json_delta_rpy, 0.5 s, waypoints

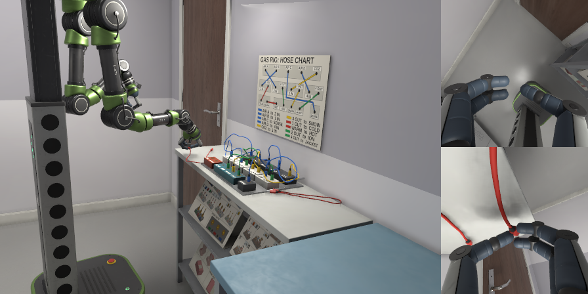R 546 -7 887, 19 59 -78, -87 47 14, 1, tips 0 -10 129, 12 11 132, -12 5 129. L 359 342 1057, 11 33 -94, 48 -84 -24, 16, tips 0 17 130, 12 -16 131, -12 -16 130. Base. Camera -283 -1559 1334, 54 81 -24, 84 -54 3

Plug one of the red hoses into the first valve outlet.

{"right": {"position": {"x": 0.5, "y": -8.7, "z": 52.6}, "rotation": {"roll": 3.6, "pitch": 1.1, "yaw": -2.8}, "grip": 0.00, "thumb": {"thumb_x": 0.0, "thumb_y": 3.1, "thumb_z": -1.3}, "index": {"index_x": 0.0, "index_y": -6.7, "index_z": -3.3}, "middle": {"middle_x": 0.0, "middle_y": -0.6, "middle_z": 0.0}}, "left": {"position": {"x": 0.0, "y": 0.1, "z": -0.1}, "thumb": {"thumb_x": 0.0, "thumb_y": 0.5, "thumb_z": 0.2}, "index": {"index_x": 0.0, "index_y": 0.5, "index_z": 0.4}, "middle": {"middle_x": 0.0, "middle_y": 0.7, "middle_z": 0.4}}, "base": {"forward": -0.1, "left": -0.2, "turn_left": 0.0}}
